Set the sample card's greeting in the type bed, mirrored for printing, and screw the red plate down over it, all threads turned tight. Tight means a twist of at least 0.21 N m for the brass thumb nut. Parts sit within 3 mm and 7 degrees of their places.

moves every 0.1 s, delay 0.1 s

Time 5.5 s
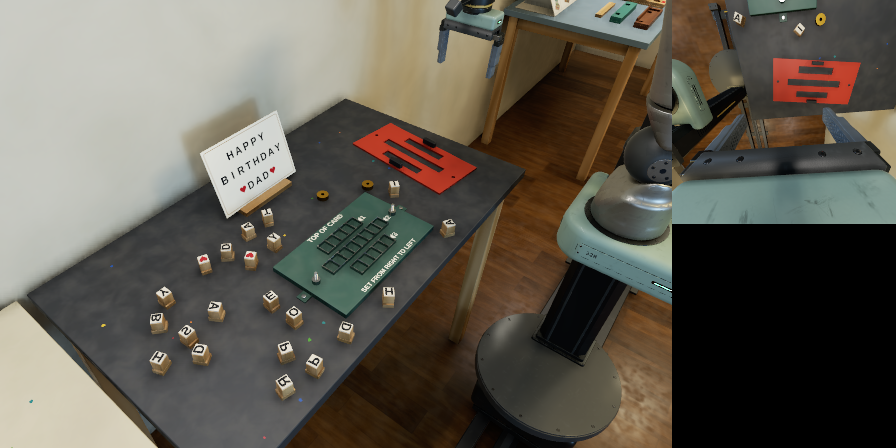C543 R568633515500600500422500563110e631550456

hold
B503500497
B511500490
B521500481
B532500472
B541501464
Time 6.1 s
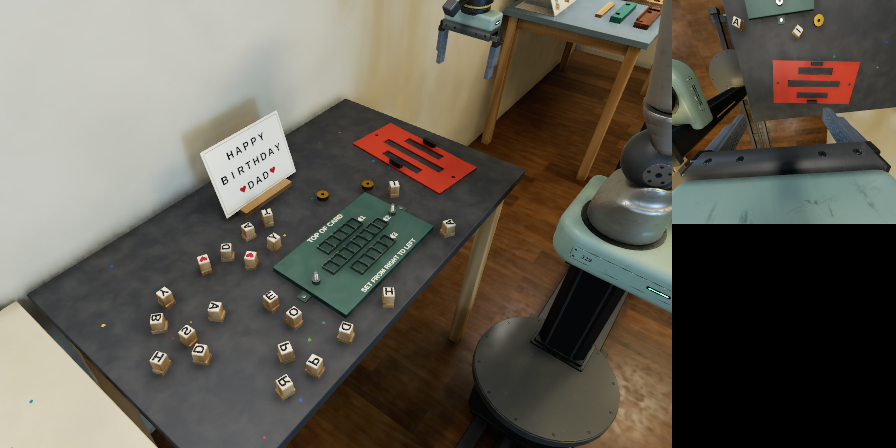C543 R566633513500600500426500567110e626550450

B549503457
B556505450
B561507446
B563510444
B564513442
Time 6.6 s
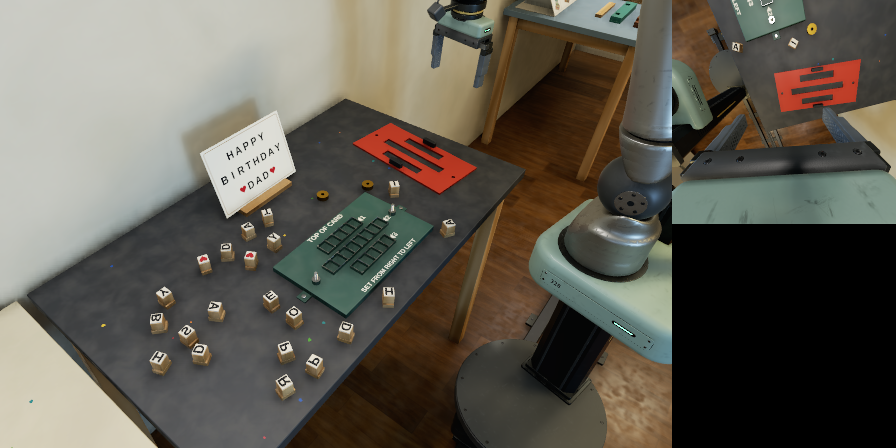C543 R560633504500600500440500580110e607550430

B562516443
B559518446
B554518449
B547519454
B539518461
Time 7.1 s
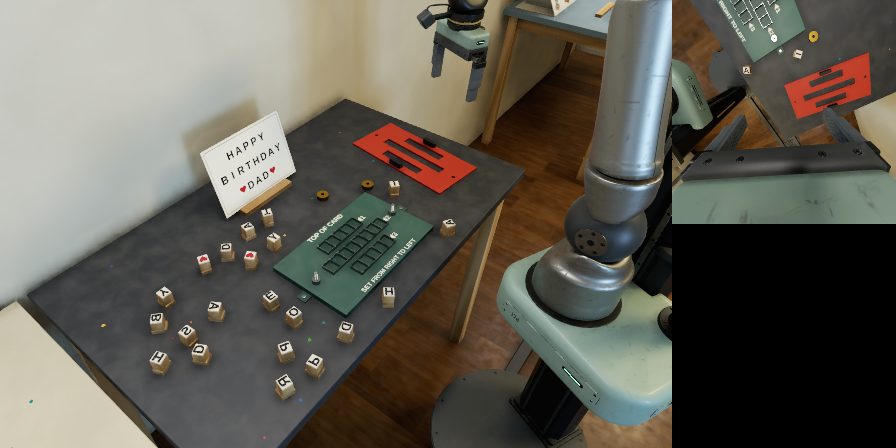C543 R557633490500600500458500591110e589550409

B531515469
B522511478
B512507487
hold
hold
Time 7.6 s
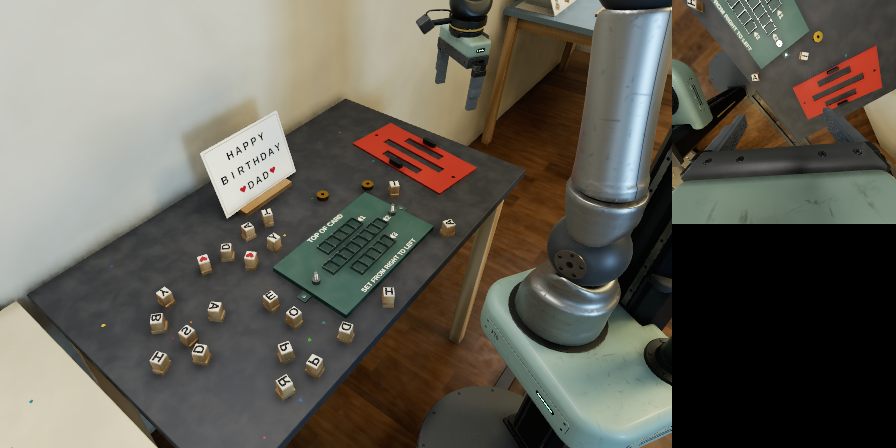C543 R557633485500600500465500593110e582550401

hold
hold
hold
R498503497500500500460
R496507491500501500460
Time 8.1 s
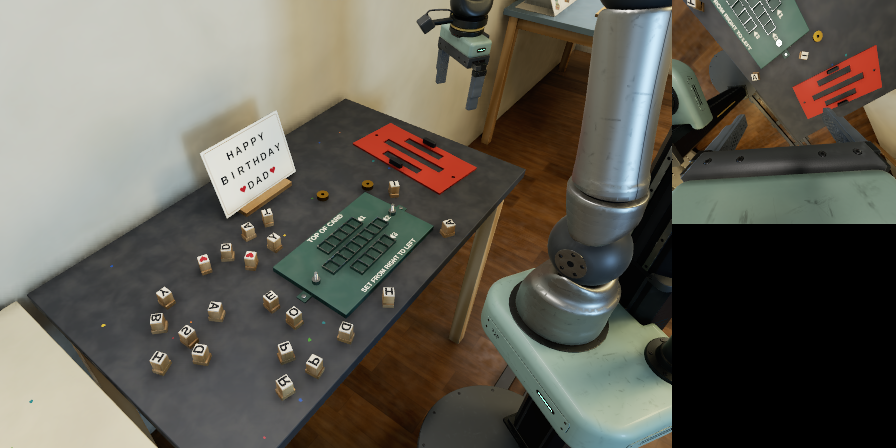C543 R557633485500600500464500593099e583550401

R490517479500503500460
R484527467500505500464
R479534457500506500500
R477538452500507500500
R476540450500507500500
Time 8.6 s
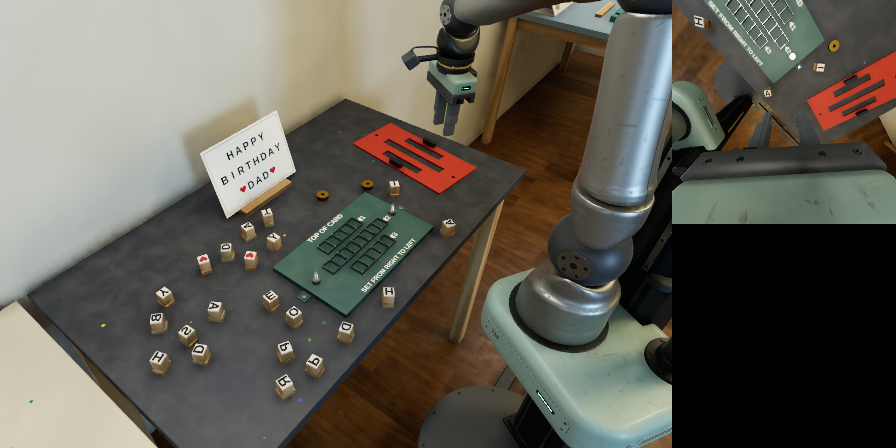C543 R547649465500600500474500596034e586548395

R476540450500507500500
R476540450500507500500
R476541450500508501500
R476540450499508501500
R476540450499507500500
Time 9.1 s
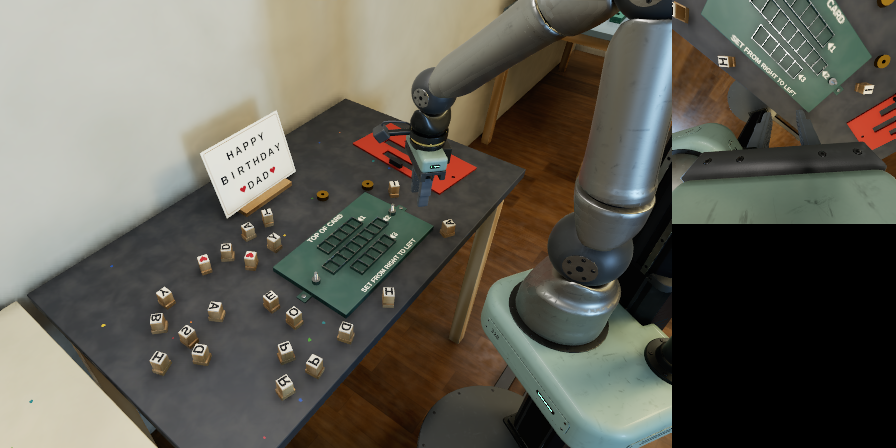C543 R534671437500600500488500599034e581549393

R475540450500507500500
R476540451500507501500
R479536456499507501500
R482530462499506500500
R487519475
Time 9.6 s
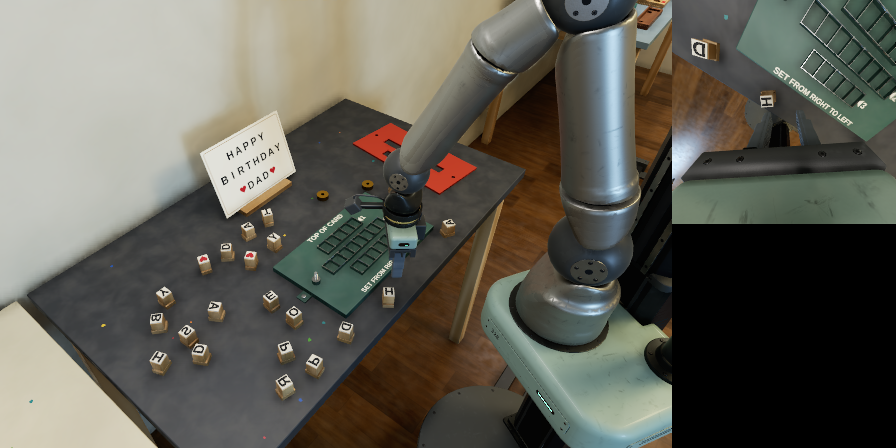C543 R522692412500600500500500600034e562553395

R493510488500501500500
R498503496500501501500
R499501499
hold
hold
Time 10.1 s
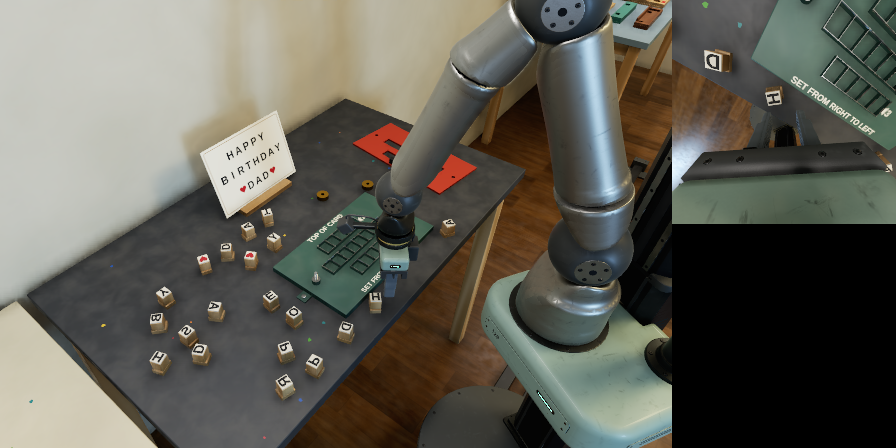C543 R521695409500600500502500600034e558555394

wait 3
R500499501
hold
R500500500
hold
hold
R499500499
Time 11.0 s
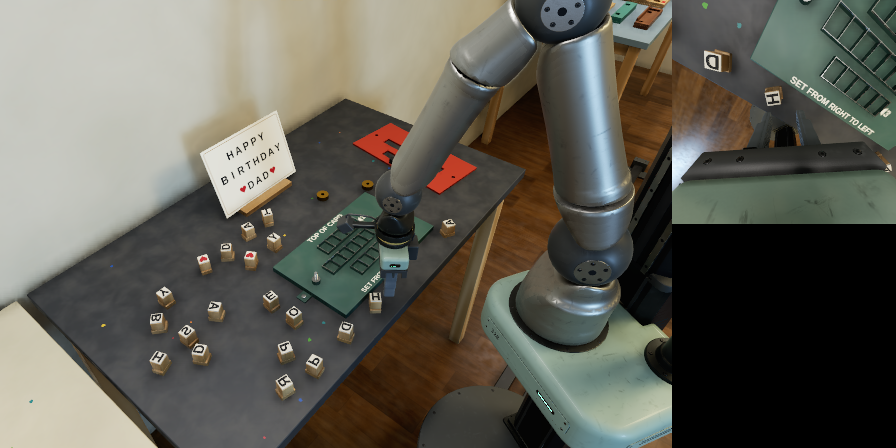C543 R521694409500600500502500600034e558554394

R497500499
R493500497500498500500
R489500494500497499500
R488500493500497499500
R489500494500497500500
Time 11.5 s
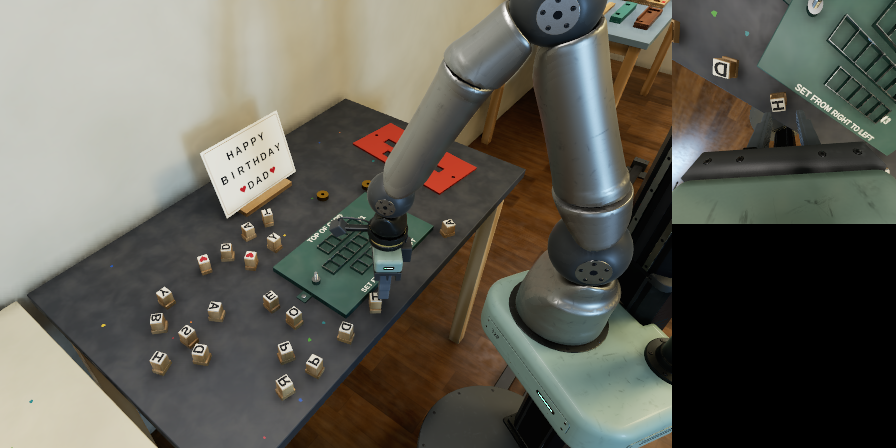C543 R516694407501600500498500600034e556555393

R492500496
R496500497499499500500
R498500499
hold
hold
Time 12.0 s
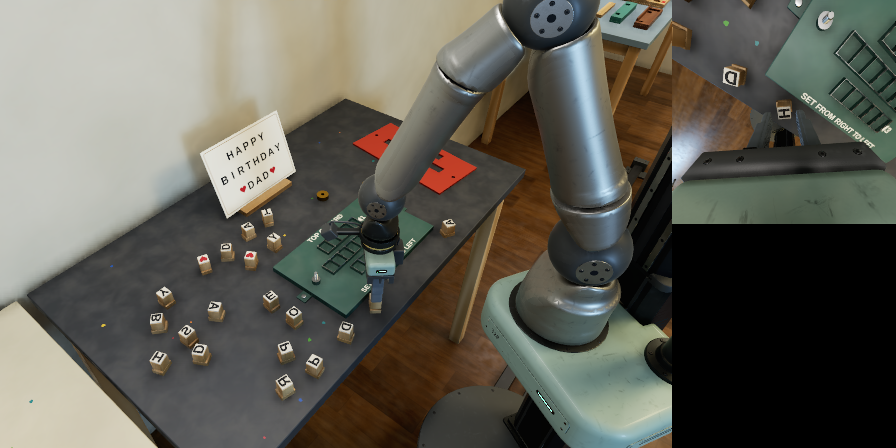C543 R514694405500600499496501600034e555556394

hold
R501504500
R502509500
R502513500501499500500
R501514500
R500511500500500500500
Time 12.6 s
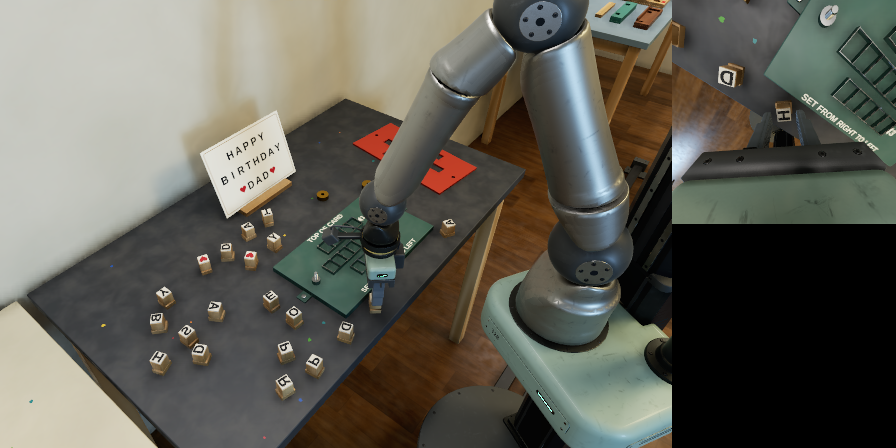C543 R515699405500600500495500600034e550558394

R500507500
R501504500
hold
R500501500
R500500500500500500466
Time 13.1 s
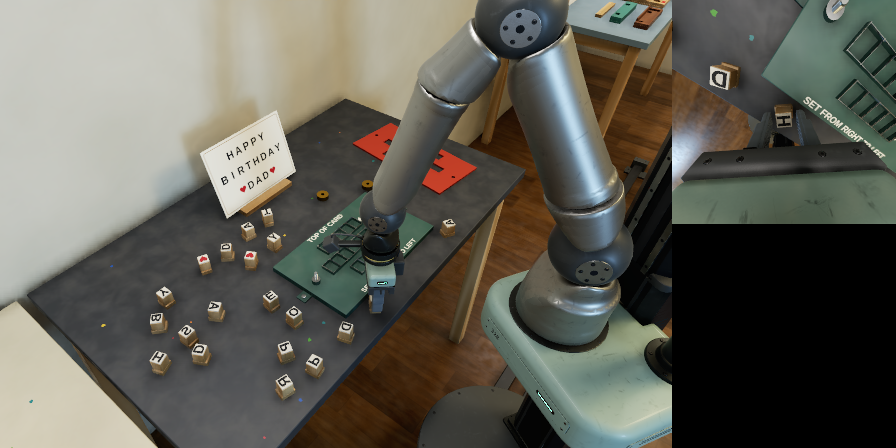C543 R515702406500600500495500600034e548559395

R500500500
hold
hold
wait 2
R500495500
R499486501500502500500
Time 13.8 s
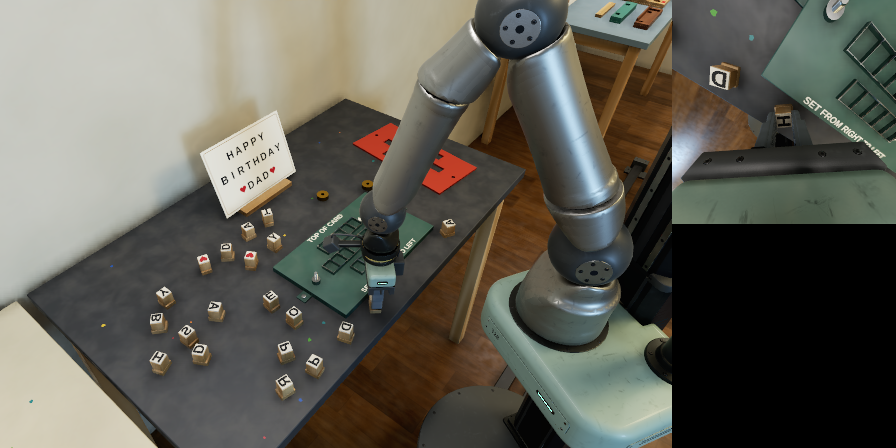C543 R515701406500600500495500600021e549559395

R499472508500509500500
R497462516500518500500
R496465526500530500500
R494475534500540500500
R493487540500545500500
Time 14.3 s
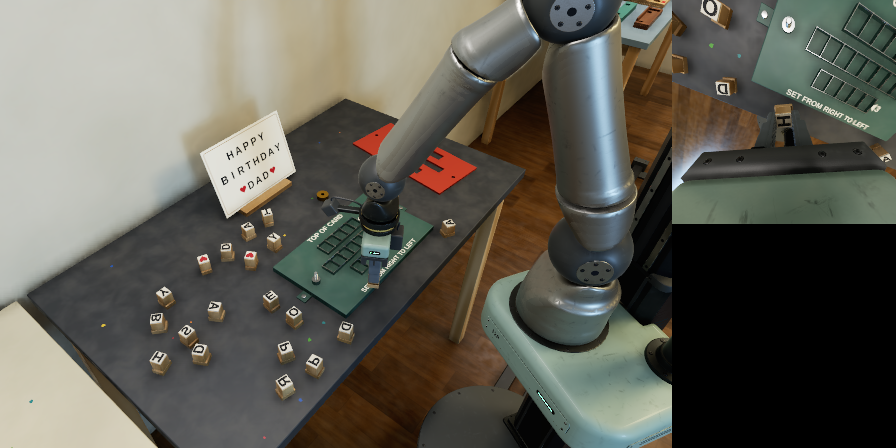C543 R513686414500600500531500595021e561553393

R493496542500547500500
R493500542500548500500
R493500542500548500500
R494500542500548500500
R494501542500548500500
